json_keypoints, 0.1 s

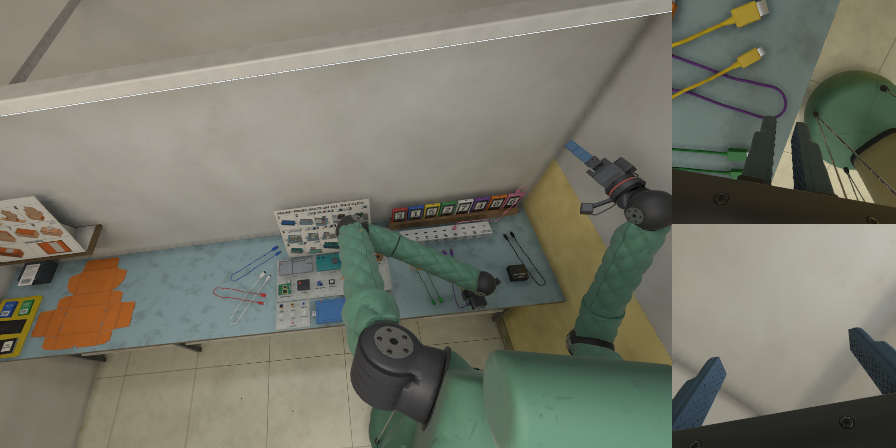R 757 -38 737, 75 65 -14, -42 62 66, 110. L 521 35 82, 1 0 -100, -83 -55 0, 16. Base. Camera -2 228 1422, 42 30 -85, 42 -90 -11
{"right": {"points": [667.4, -116.2, 753.6, 784.6, -78.9, 694.4, 730.2, 2.0, 780.4]}, "left": {"points": [520.5, 35.2, 201.6, 506.3, 24.8, 81.5, 535.9, 44.5, 81.6]}, "base": [0.0, 0.0, 0.000]}

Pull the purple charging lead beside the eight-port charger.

{"right": {"points": [667.7, -116.5, 753.5, 784.9, -79.1, 694.2, 730.5, 1.7, 780.3]}, "left": {"points": [518.5, 35.9, 192.3, 504.2, 25.5, 72.3, 533.8, 45.2, 72.3]}}
